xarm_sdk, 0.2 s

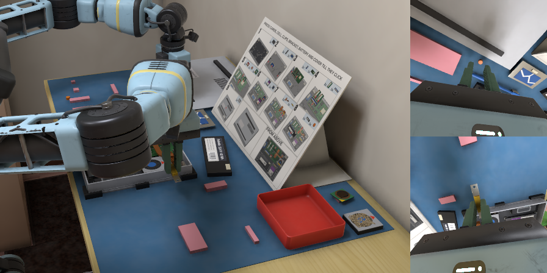R 506 -176 76, 0 0 -100, -100 1 0, 11. L 640 267 46, 0 1 -100, 27 -96 -1, 24. Base. Camera 229 -1154 734, 29 82 -50, 94 -33 1
right.set_servo_cartesian([505.9, -176.2, 76.0, -179.8, -0.3, -90.6])
right.set_gripper_position(84)
left.set_servo_cartesian([640.4, 267.2, 45.7, -179.6, 0.0, 15.9])
left.set_gripper_position(187)
base.move(0.0, 0.0, 0.0)

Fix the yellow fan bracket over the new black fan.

right.set_servo_cartesian([484.3, -117.7, 76.0, -180.0, 0.1, -89.8])
right.set_gripper_position(2)
left.set_servo_cartesian([640.4, 267.1, 46.5, -179.6, 0.0, 15.9])
